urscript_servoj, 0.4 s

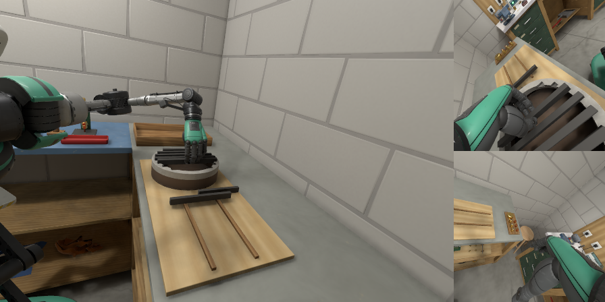R joints 153 40 -84 106 103 -100 67, 422 -86 1193, 0 0 -100, 100 0 0, 96, tips 15 -12 123, 21 106 124, 4 106 125, -13 107 122, -28 104 102. L joints 105 95 -77 99 115 -82 -49, 444 449 938, -4 9 -99, -59 80 10, 7, tips 16 -35 124, 21 -57 125, 4 -56 126, -13 -55 121, -28 -53 109. Torso joints 153. Camera 749 -212 1239, -23 91 -33, 94 29 15
servoj([2.6751, 0.7021, -1.4677, 1.8455, 1.7947, -1.7539, 1.1756]) # right
rq_move(0) # right
set_thumb([0.015, -0.012, 0.123]) # right
set_index([0.021, 0.106, 0.124]) # right
set_middle([0.004, 0.106, 0.125]) # right
set_ring([-0.013, 0.107, 0.122]) # right
set_little([-0.028, 0.104, 0.102]) # right
servoj([1.8352, 1.6571, -1.3518, 1.7196, 2.0059, -1.4323, -0.8637]) # left
rq_move(236) # left
set_thumb([0.016, -0.035, 0.124]) # left
set_index([0.021, -0.057, 0.125]) # left
set_middle([0.004, -0.056, 0.126]) # left
set_ring([-0.013, -0.055, 0.121]) # left
set_little([-0.028, -0.053, 0.109]) # left
set_torso([0.153])

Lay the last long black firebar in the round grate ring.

servoj([2.6802, 0.7003, -1.4645, 1.8403, 1.7969, -1.7586, 1.1732]) # right
servoj([1.8486, 1.7265, -1.3953, 1.7277, 2.1147, -1.3480, -0.9539]) # left
rq_move(255) # left
set_thumb([0.015, -0.050, 0.119]) # left
set_index([0.021, -0.048, 0.122]) # left
set_middle([0.004, -0.052, 0.123]) # left
set_ring([-0.013, -0.053, 0.121]) # left
set_little([-0.027, -0.054, 0.109]) # left
set_torso([0.151])
